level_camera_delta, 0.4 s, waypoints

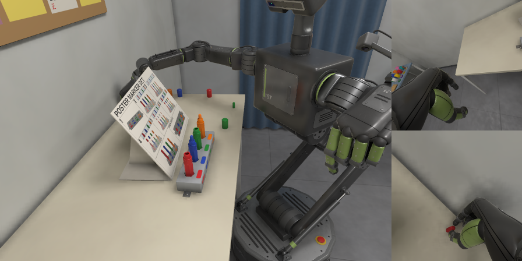R -382 562 1171, 0 100 0, -100 0 1, 5, tips 15 32 124, 16 60 126, 7 44 74, -9 40 66, -21 39 59. L 235 297 338, 0 100 0, 93 0 37, 27, tips 15 -17 125, 15 -75 125, 6 -44 74, -10 -41 66, -21 -39 59. Base. Camera 599, -4 53 85, 100 8 0

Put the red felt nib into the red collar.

R500508500501498500495t500506499i501491498m500500500r500500500l500500500 L500500500500500501501t500500500i500499500m500500500r500500500l499499499 B500500500
